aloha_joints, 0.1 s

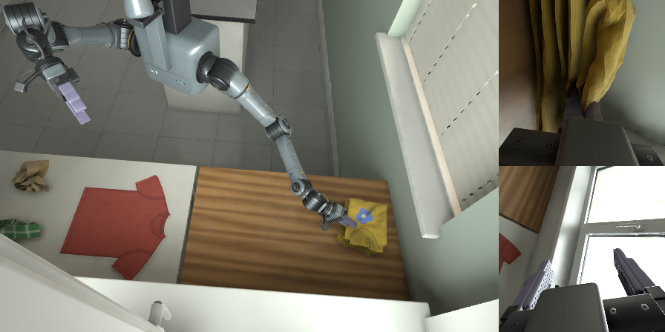R joints 116 8 -58 58 -71 13 -2, 576 122 1416, 33 82 -47, 17 44 88, 93. L joints -16 46 32 61 25 -46 144, 209 964 819, -9 92 -38, -3 38 92, 9. Torso joints 346. Base. Camera 904 759 2093, -49 -21 -84, -46 89 5
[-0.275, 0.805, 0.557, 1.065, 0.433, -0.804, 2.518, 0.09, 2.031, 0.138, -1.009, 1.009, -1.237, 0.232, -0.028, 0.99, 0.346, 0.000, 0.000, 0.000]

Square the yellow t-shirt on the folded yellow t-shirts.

[-0.283, 0.798, 0.558, 1.084, 0.438, -0.817, 2.512, 0.05, 2.031, 0.139, -1.009, 1.009, -1.238, 0.232, -0.029, 0.99, 0.346, 0.000, 0.000, 0.000]
